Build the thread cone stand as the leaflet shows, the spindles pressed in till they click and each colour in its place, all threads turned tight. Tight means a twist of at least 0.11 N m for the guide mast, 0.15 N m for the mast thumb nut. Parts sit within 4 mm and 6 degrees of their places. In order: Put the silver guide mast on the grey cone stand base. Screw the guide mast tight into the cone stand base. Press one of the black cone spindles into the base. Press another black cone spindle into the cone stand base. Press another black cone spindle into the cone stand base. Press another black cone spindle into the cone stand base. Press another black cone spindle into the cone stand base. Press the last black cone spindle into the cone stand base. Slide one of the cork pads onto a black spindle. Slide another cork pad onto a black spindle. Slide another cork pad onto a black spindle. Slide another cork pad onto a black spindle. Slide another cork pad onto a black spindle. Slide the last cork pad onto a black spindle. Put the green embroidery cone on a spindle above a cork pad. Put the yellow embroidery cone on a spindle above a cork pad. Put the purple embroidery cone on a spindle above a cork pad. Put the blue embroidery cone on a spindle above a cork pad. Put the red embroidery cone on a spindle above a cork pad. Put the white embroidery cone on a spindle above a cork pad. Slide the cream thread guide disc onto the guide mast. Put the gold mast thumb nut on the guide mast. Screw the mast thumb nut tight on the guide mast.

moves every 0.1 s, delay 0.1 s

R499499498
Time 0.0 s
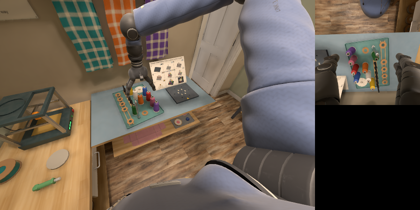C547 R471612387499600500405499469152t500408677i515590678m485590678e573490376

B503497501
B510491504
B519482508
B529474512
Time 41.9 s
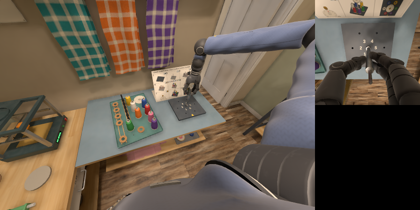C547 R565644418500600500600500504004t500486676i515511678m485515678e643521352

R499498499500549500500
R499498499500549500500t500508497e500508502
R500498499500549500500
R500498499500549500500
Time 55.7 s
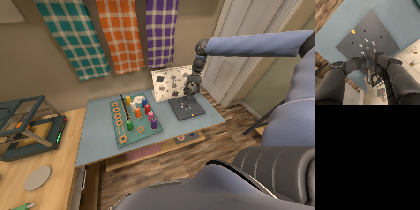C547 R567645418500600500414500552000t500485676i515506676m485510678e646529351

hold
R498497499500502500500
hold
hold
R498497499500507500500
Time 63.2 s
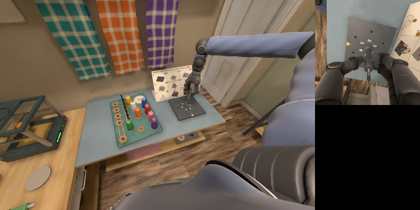C547 R567640418500600500455500590019t500478677i515520678m485520678e648530350

R499450498
R492454497e495479499
R481466493499499499500e488473504
R467481490499495499500t500498500i500502500m500502500e477464510
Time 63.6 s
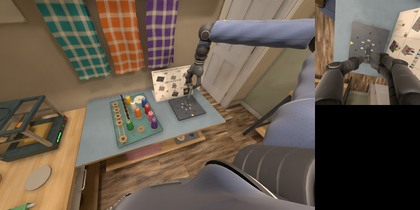C547 R563622417499600500455499589019t500479677i515520678m485520678e645520349

R456496487500490499500e471467515
R450504485500488500500m500502500e470479518
R449509484500487500500
R450512483500486500500
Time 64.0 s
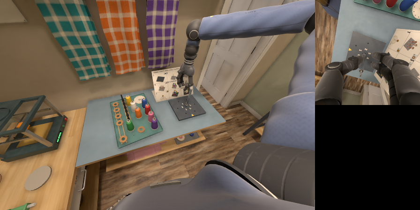C547 R543623411501600500441500580022t500477677i515522678m485522678e632509357

R450512484500486501500e468499522
R449512483500486501500e465498522
R449511483500486501500e463501522
R449511484500486501500e463502521
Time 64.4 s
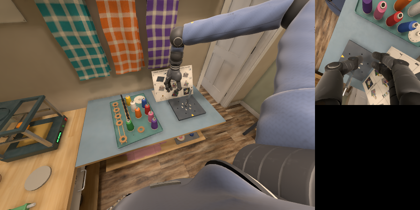C547 R521629404501600500425500566023t500477677i515522678m485522678e616507367

R449511484500486501500e461502520
R450511484500487501500e459502519
R450512484500487501500e458504518
R450512484500486501500e457509518
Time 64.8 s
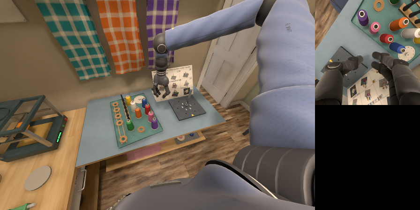C547 R497635397501600500412500547023t500477677i515522678m485522678e597506376

R449511483500486501500e458515518
R449511483500487501500e457513516
R450511484500487501500e454510513
R449511484500486501500e452509511
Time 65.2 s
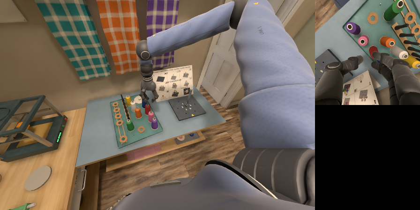C547 R478640391500600500405500530023t500477677i515522678m485522678e576510383

R449512483500486500500e451508509
R450511484500486500500e451508507
R450512484500486501500e451509505
R451514485500487501500e452510503
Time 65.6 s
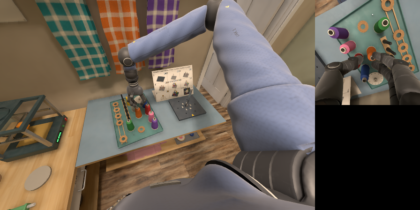C547 R456646385501600499400501509023t500477677i515522678m485522678e553513386

R452519485501488501500e452514502
R461522487501492501500e460518502
R475523491e473519502
R487518495500499501500
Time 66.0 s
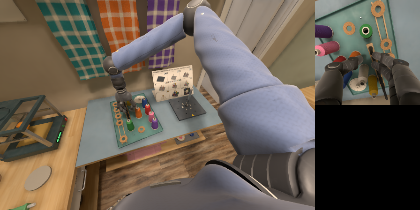C547 R439657380501600500400501497023t500477677i515522678m485522678e536519387

R496508497
hold
hold
hold
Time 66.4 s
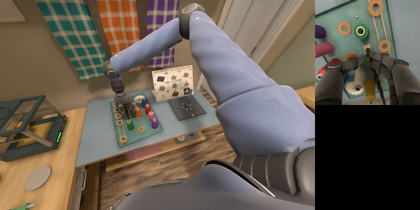C547 R438657380500600500400500497023t500477677i515522678m485522678e534521387

R507488501
R518477505500498500500t500498500i500502500m500502500
R533476509500495500500
R545481512500493500500i500501500m500501500e544484498
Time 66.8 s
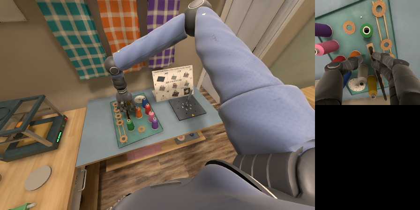C547 R447651382499600500400499493025t500475677i515523678m485523678e544516387

R549484514500492500500e548486497
R549483514500491499500e547486495
R549485514500491499500e547488493
R549485514500491499500e548490492
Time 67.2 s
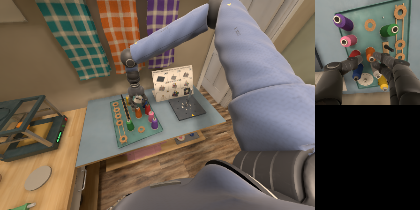C547 R468644389499600500402499480026t500475677i515523678m485523678e565509384

R549484514500491499500e548491490
R549484514500491499500e547491488
R549484514499491499500e547494487
R549485514499491499500e546493485
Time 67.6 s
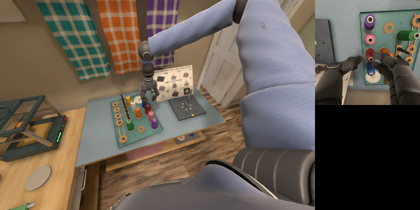C547 R490638395499600500406499467026t500475677i515523678m485523678e587505379

R549485514500491499500e543494484
R549484514500491499500e544494482
R549484514500491499500e543496481
R549485514500492499500e541497480
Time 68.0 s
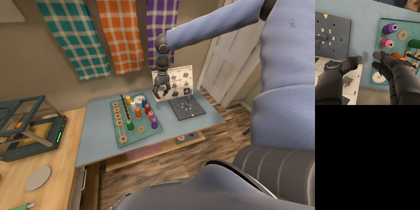C547 R511632402499600500411499454026t500475677i515523678m485523678e606502370

R549484514500492499500e539499480
R549485514500491499500e536500480
R548485514500491499500e536501479
R548484514500491499500e533502479
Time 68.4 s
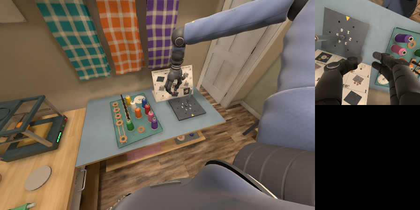C547 R533626409499600499418499442026t500475677i515523678m485523678e623501360

R549484514501491499500e531502479
R549485513501492499500e529503479
R549485513500492499500e527504480
R546487513500492499500e523505483
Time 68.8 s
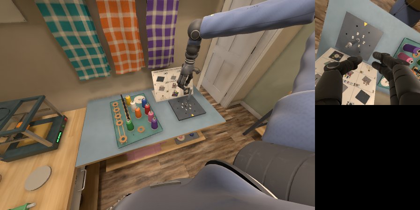C547 R555620415499600500427499432026t500475677i515523678m485523678e637502350

R537495511500494499500e516506489
R525503507500497499500e509507495
R512503503
hold
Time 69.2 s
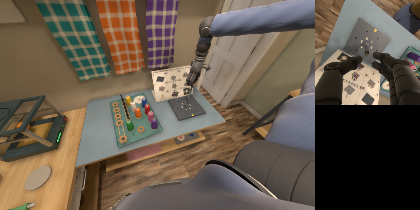C547 R567620419499600499431499428026t500475677i515523678m485523678e642504346

R499498499501500499500
hold
R500501499
R500515499
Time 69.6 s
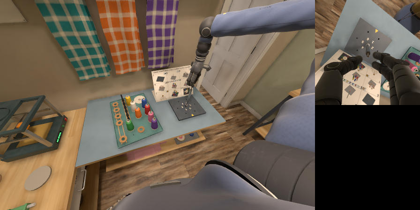C547 R567620419500600500431500428026t500475677i515523678m485523678e642504346

R500531499e502524509
R500539499e503531510
R500539499
R499533499e502524507
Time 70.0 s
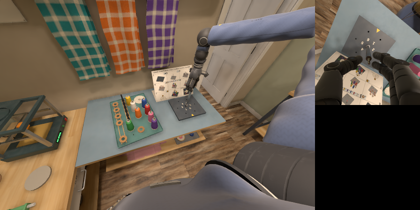C547 R567636419500600499431500428026t500475677i515523678m485523678e642514350

R499526498e503525506
R500515497e504520503
R500504498e502509501
Re501503500
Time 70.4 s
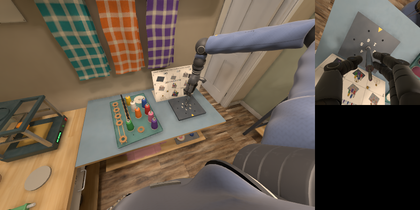C547 R567644419500600500431500428026t500475677i515523678m485523678e643521351

Rt500502500i500498500m500498500
Rt500506500i500494500m500495500
Rm500495500
Rt500506500i500494500m500495500
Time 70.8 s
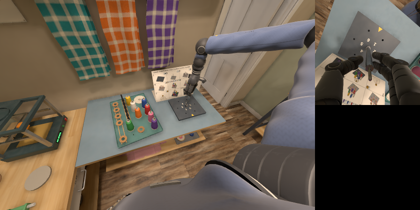C547 R567644419500600500431500428017t500479677i515519678m485520678e644521352

Rt500506500i500494500m500495500
Rt500506500i500494500m500495500
Rt500506500i500494500m500494500
Rt500501500i500500499m500494500
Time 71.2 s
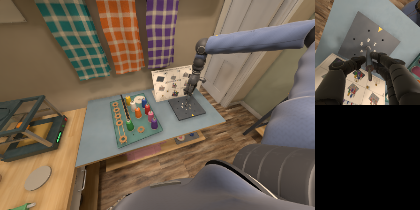C547 R567644419500600500431500428007t500485677i515514679m485515679e644521351

Rt500504498i500496498m500498499
Rt500514494i500488495m500491496
Rt500521490i500483493m500486493
hold
Rm500487494
